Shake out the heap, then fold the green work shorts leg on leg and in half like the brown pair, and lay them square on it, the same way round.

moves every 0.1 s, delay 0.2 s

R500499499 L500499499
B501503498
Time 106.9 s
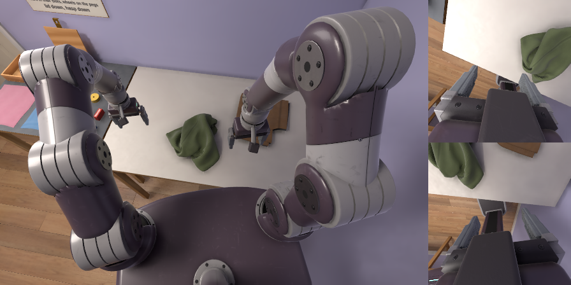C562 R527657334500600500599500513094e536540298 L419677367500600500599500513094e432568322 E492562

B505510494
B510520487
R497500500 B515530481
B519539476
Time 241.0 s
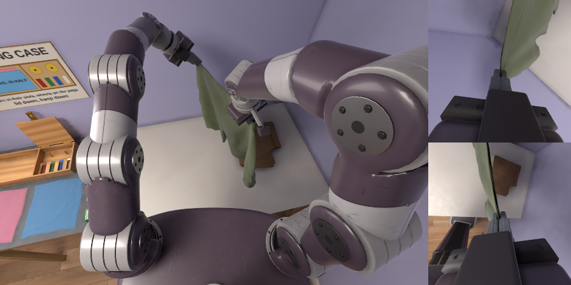C558 R527627353519593532580466549007e540534281 L486627422557574534436567462003e453571333 E500558

hold
hold
hold
hold
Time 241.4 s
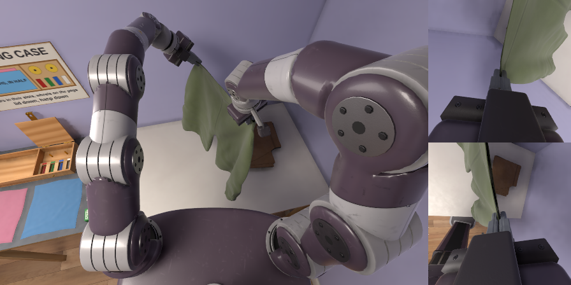C558 R527627353519593532580466549007e540534281 L486626422557574535436567462003e453571334 E500558

hold
hold
hold
hold
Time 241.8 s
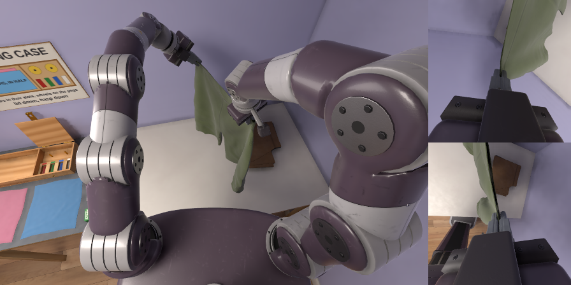C558 R527627353519593532580466549007e540534281 L486626422557574534436567462003e453571333 E500558

hold
hold
hold
hold
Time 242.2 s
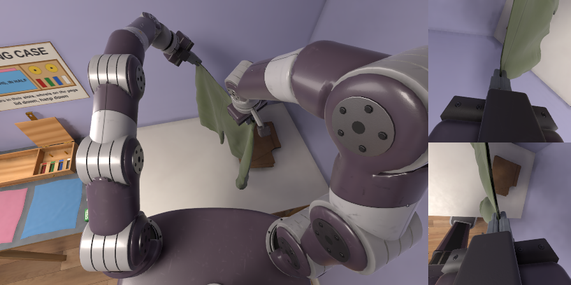C558 R527627353519593532580466549007e540534281 L486626422557574535436567462003e453571333 E500558

hold
hold
hold
hold
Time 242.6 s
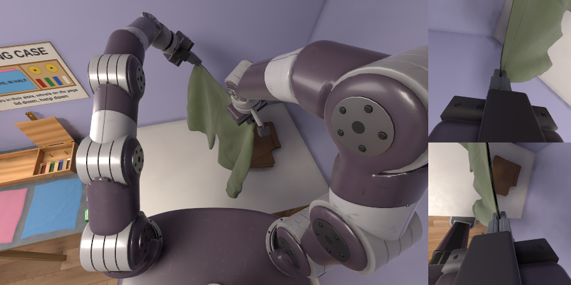C558 R527627353519593532580466549007e540534281 L486626422557574535436567462003e453571333 E500558

hold
hold
hold
R500503498e499503502 L500503498e500508500
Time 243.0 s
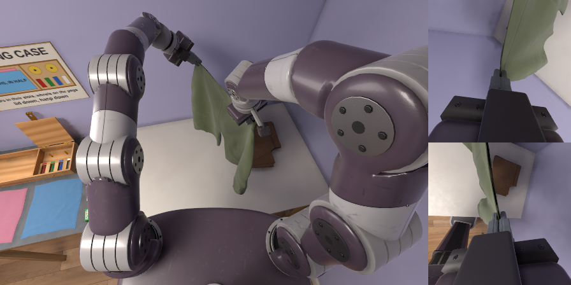C558 R527627353519593532580466549007e540534281 L486626422557574535436567462003e453571333 E500558

R500511498e499511502 L500511498e500516500
R500518498e499518502 L500518499e500520501
R501522499e499520503 L500522499e500521502
R501521499e499519503 L500520499e500520501
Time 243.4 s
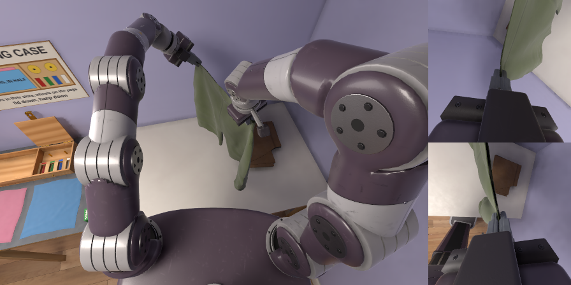C558 R527627353519593532580466549007e540535282 L486627422557574535436567462003e453572334 E500558

R500518498e499518501 L500518499e500519500
R500516498e500517501 L500516498e500519500
R500516498e500518501 L500516498e500519500
R500516498e500518501 L500515498e500519501
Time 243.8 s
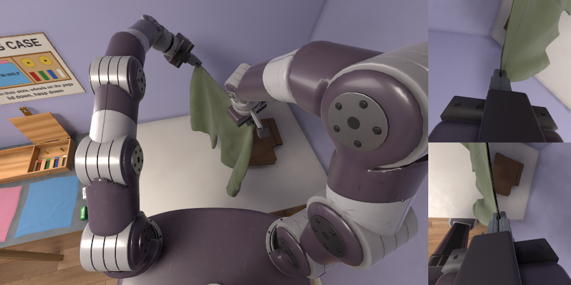C558 R527629353519593532580466549007e539535282 L486628422557574534436567462003e453573333 E500558

R500515498e500518500 L500515499e500519501
R501515498e500518500 L500514499e500519500
R501511499e501517498 L501511498e500518500
hold
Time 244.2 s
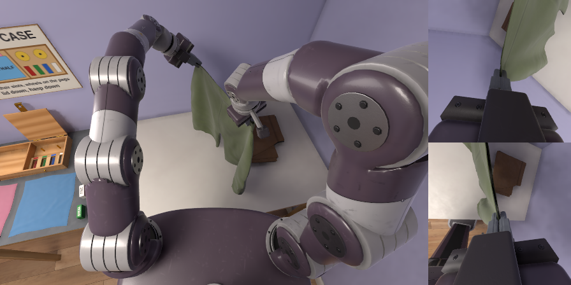C558 R527628353519593532580466549007e539535282 L486628422557575534436567462003e453573334 E500558

hold
hold
L500500499
hold
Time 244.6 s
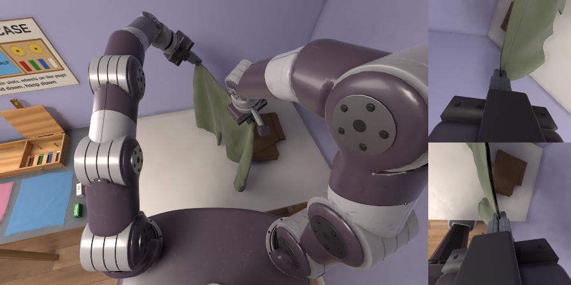C558 R527627353519593532580466549007e540534281 L486626422557574535436567462003e453571333 E500558

hold
R500499498
hold
hold
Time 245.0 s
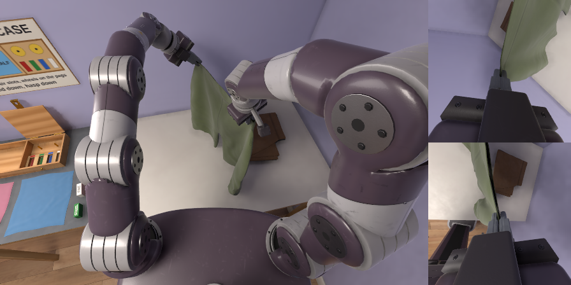C558 R527627353519593532580466549007e540534281 L486627422557574534436567462003e453571333 E500558

hold
hold
hold
hold
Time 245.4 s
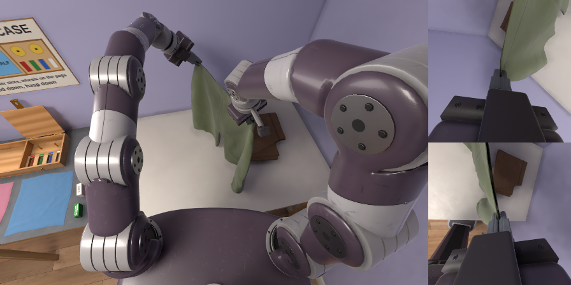C558 R527627353519593532580466549007e540534281 L486626422557574535436567462003e453571333 E500558

hold
hold
hold
hold
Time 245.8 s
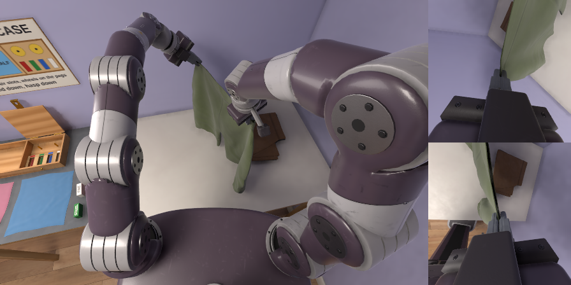C558 R527627353519593532580466549007e540534281 L486626422557574535436567462003e453571333 E500558

hold
hold
hold
hold
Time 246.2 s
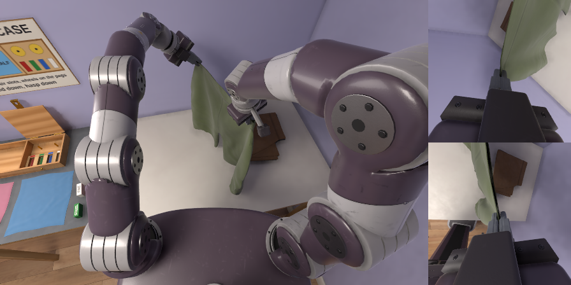C558 R527627353519593532580466549007e540534281 L486626422557574535436567462003e453571333 E500558

hold
hold
hold
hold
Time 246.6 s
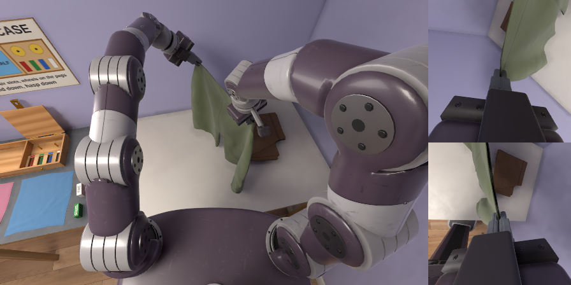C558 R527627353519593532580466549007e540534281 L486626422557574535436567462003e453571333 E500558

hold
hold
hold
hold
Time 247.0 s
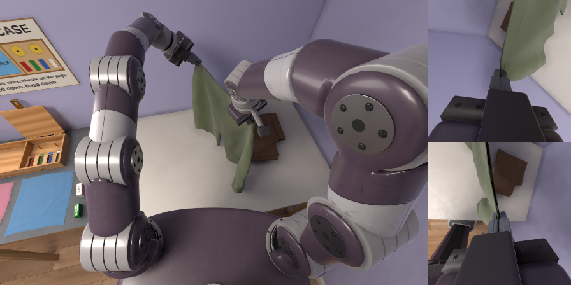C558 R527627353519593532580466549007e540534281 L486626422557574535436567462003e453571333 E500558

hold
hold
hold
hold
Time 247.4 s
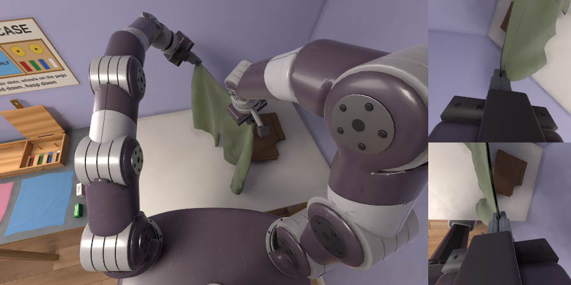C558 R527627353519593532580466549007e540534281 L486626422557574535436567462003e453571333 E500558

hold
hold
R495503495 L494503495
R489509491500500499500 L488509492501500499500
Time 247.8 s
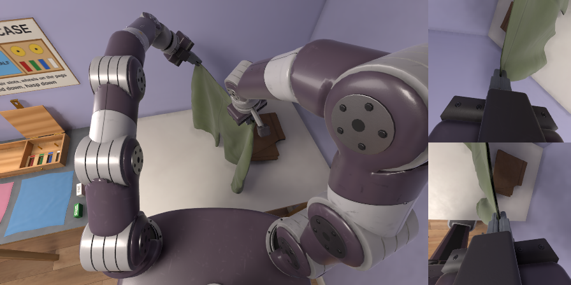C558 R527627353519593532580466549007e540534281 L486626422557574535436567462003e453571333 E500558

R482515487499501499500 L482514488
R477519485 L477518485501499499500
R476521484499500499500 L475520483501499498500
R476522483498500499500 L475522483
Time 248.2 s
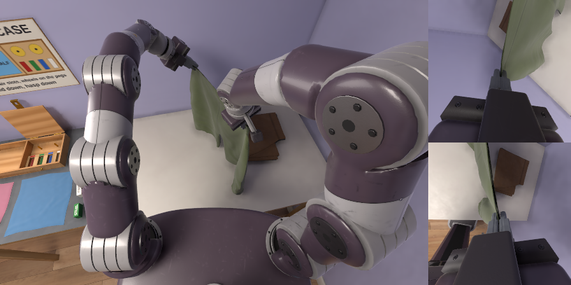C558 R521632349521593531580466549007e536536284 L480631419558573535437568462003e449569331 E500558

R477523484498501500500 L476523485500500499500
R478524485497501501500 L478524486501500499500
R478525485497500502500 L479525486
R479527485497500502500 L480526486
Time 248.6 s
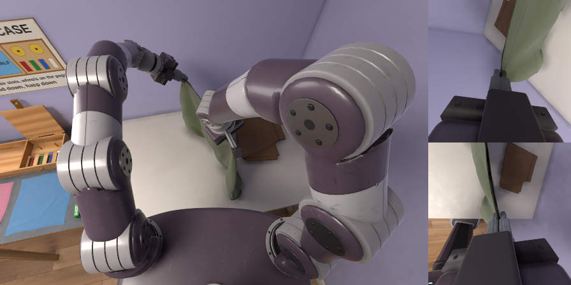C558 R511642343523593529580465549007e528539288 L470642412560572536439570463003e443570329 E500558

R480527485496501502500 L480526486
R480527485496501501500 L480527485501500499500
R480526486496501501500 L480526486
R480527486496501502500 L480526487
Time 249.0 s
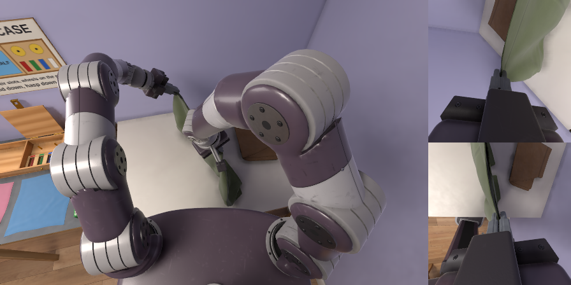C558 R502654337521595524581469549007e518545293 L460654407560571537439571463003e437574329 E500558

R480527485496500502500 L480526486
R480526485497500502500 L481526486501499499500
R480527485497500502500 L480526486
R480527486496501502500 L480526486
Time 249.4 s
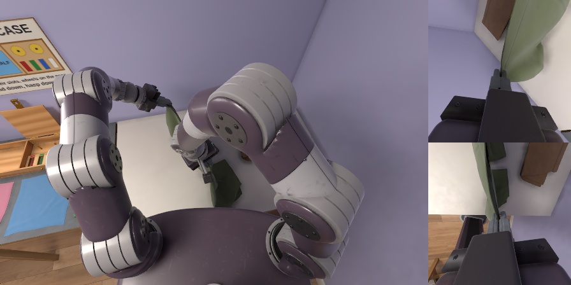C558 R494665332521596519582472550007e511551295 L453664402561570537440571464003e433578330 E500558

R479526486496501502500 L481526486
R480525486496501502500 L482525487501500499500
R485521489 L485520490
R489515492498500501500 L489514492
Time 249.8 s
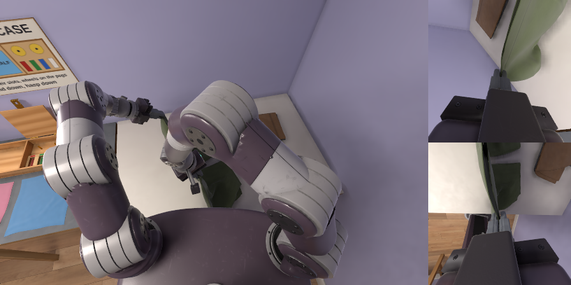C558 R484678326520597513583476551007e500562298 L443678395562569538441573464003e425588329 E500558

R495507495 L495506495
R499502497
hold
R502499499500500501500
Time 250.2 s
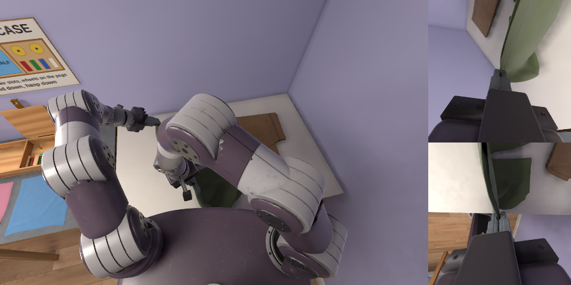C558 R480684323519598511583478551007e497566298 L439683393563568538442573465003e423591329 E500558

hold
hold
hold
hold
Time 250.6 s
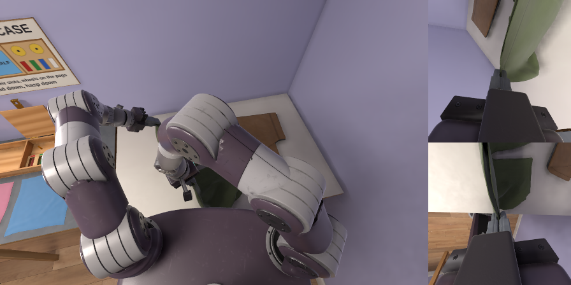C558 R479684323518598511584479551007e497566298 L438683393562568538442573464003e422591329 E500558

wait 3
R502499499
R504499500 L503499500 B499501500
R505499501 L505499501 B498504500
R506499502 L506498502 B497506500
R507499503 L507498503 B496507500
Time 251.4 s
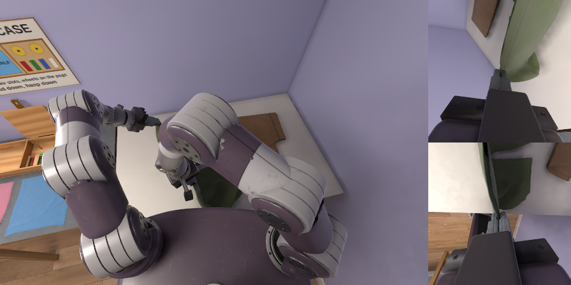C558 R480684324518598511584479551007e497565298 L439683393562568538442573464003e422592329 E500558

R509499503 L509499504 B494509500
R512499504 L511499505 B494510500
R513499505 L512498505 B493511500
R513499506 L513498506 B493512500
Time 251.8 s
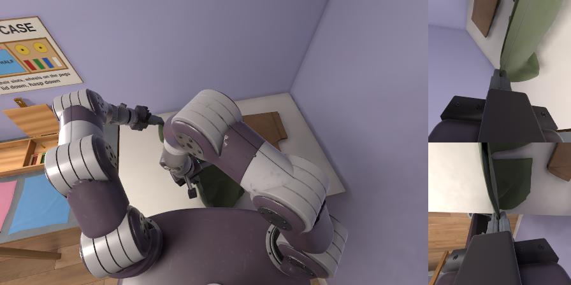C558 R484684326518598511584479551007e499565300 L443683395562568538442573464003e425592331 E500558

R513499506 L514499507 B492513499
R513499507 L513499507 B492514499
R514499507 L514498507 B492514500
R514499506 L513498507 B492513500
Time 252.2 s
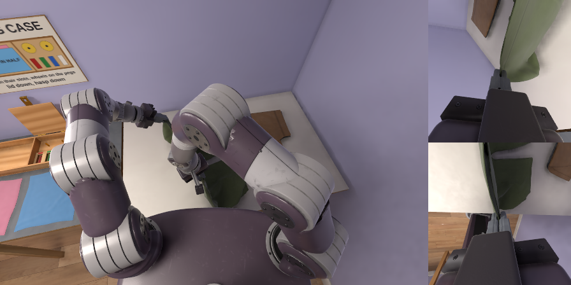C558 R489684329518598511584479551007e502564303 L448684399562568538442573464003e428593332 E500558

R514499506500500500500 L514499506 B492513500
R514499506 L514498506 B493513500
R512498505 L512498505 B494511500
R511499505 L510499505 B494510500
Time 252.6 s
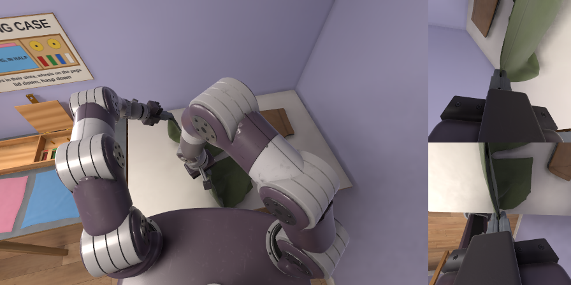C558 R495684333518598511584479551007e505564306 L454683402562568538442573464003e432593334 E500558

R510499504 L509499504 B494509500
R508499502 L508498503 B496508500
R507499501 L507498502 B497506500
R505499501 L505499502 B498504500
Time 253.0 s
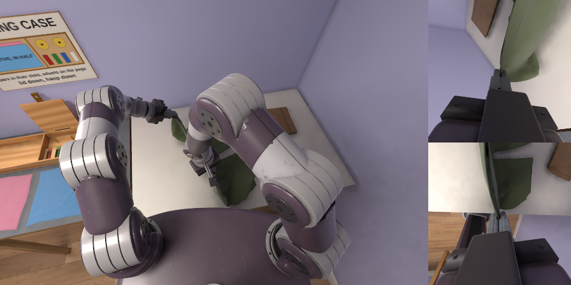C558 R498684334518598511584479551007e508563307 L457683404562568538442573464003e434594335 E500558

hold
R502499500
L502498499 B499501500
R503499500 L503498500
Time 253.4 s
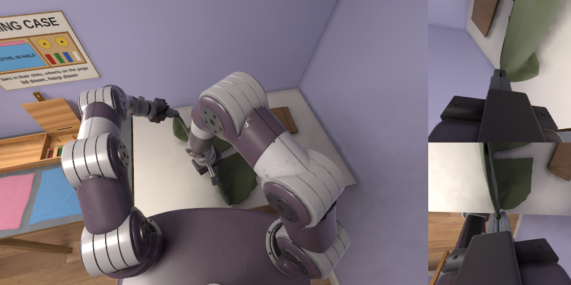C558 R500684335518598511584479551007e509563308 L459683405562568538442573464003e435594335 E500558

R503499499 L503498500 B498502500
R504499500 L503499500 B498503500
R505499501 L504499501 B498504499
R505499502 L506498502 B497505500
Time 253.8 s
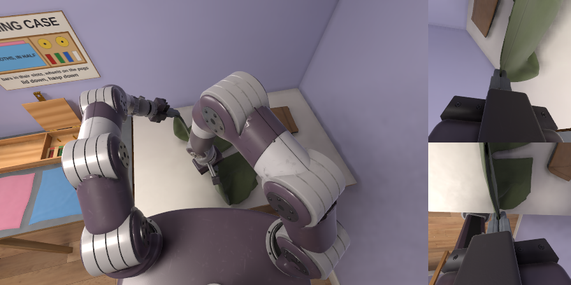C558 R500684335518598511584479551007e509563308 L459683405562568538442573464003e435594336 E500558

R506499502 L507499502 B497506500
R507499502 L506499502 B497506500
R508499502 L507499503 B496507500
R508499503 L508499503 B495507500
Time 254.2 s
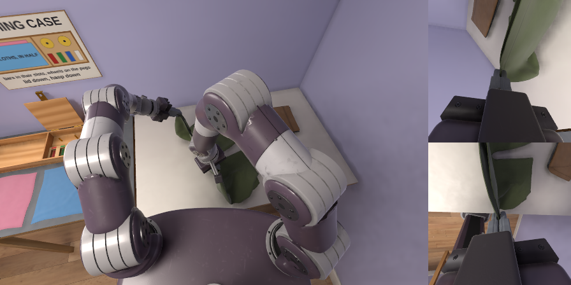C558 R503684337518598511584479551007e510563309 L462683407562568538442573464003e437595336 E500558

R508499503 L508498503 B495508500
R509499503 L509498503 B495508500
R509499504 L509498504 B495508500
R509499504 L509498505 B495509500
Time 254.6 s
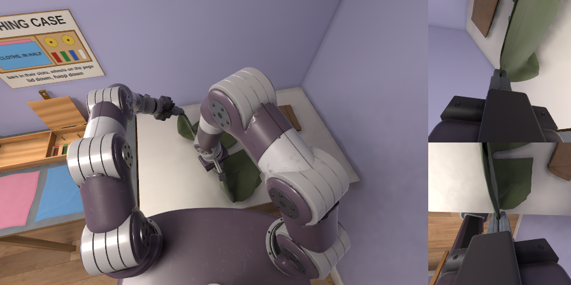C558 R506684339518598511584479551007e512563310 L465683409562568538442573464003e439596337 E500558

R510499504 L510499505 B495509500
R510499504 L509499504 B495509499
R510499504 L509498504 B495509500
R510499504 L510498504 B494509500
